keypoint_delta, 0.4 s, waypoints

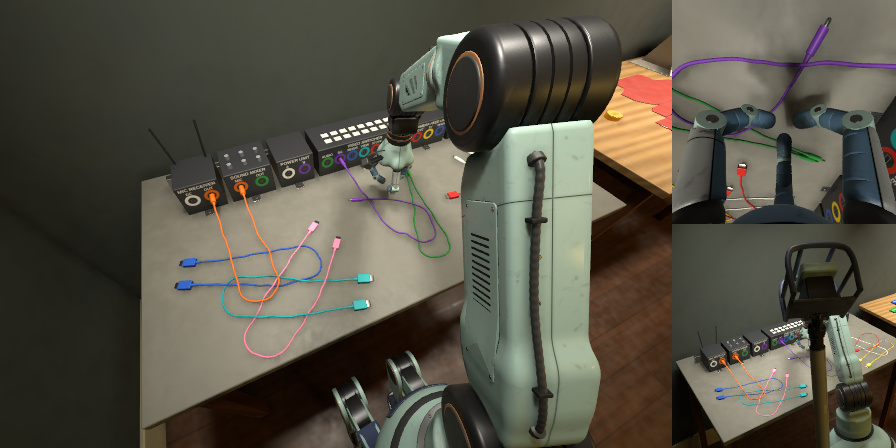R 148 533 551, 0 100 0, -3 0 100, 22, tips 0 -19 133, 16 9 132, -17 10 133. Base. Camera 589, 0 79 61, 100 0 0

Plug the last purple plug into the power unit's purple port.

R485555499501500506501499497t500500500i500500500m500500500
